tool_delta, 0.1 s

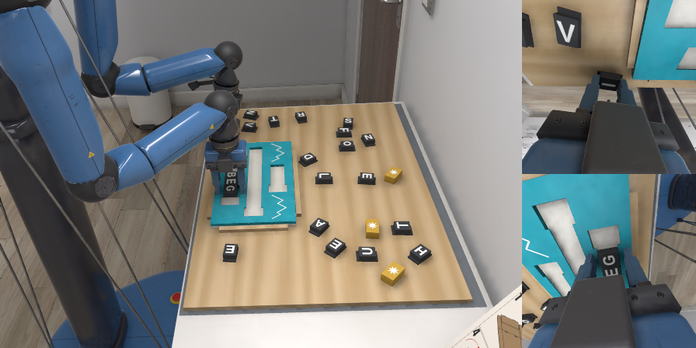R -120 768 974, -1 100 0, -100 -1 1, 49. L -153 757 1231, -17 98 3, -21 0 -98, 33. Base. Camera 1590, -3 60 80, 100 6 0

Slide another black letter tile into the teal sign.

R500499498500500500499 L500500500500500500493 B500500500
